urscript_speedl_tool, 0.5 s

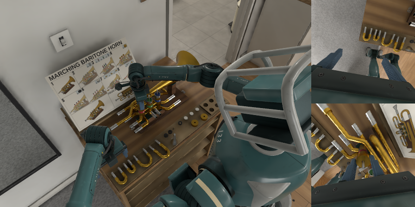R -98 864 655, 0 100 0, -30 0 96, 37. L -184 790 327, 0 100 1, 77 0 64, 110. Base. Camera 1037, -2 80 60, 100 3 0

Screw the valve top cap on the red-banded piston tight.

speedl(in_tool([0.000, -0.001, 0.000, 0.00, 0.01, -0.42]), a=5) # right
rq_move(135) # right
speedl(in_tool([0.000, 0.000, 0.000, 0.00, 0.00, 0.00]), a=5) # left
rq_move(0) # left
set_base([0.000, 0.000, 0.000])
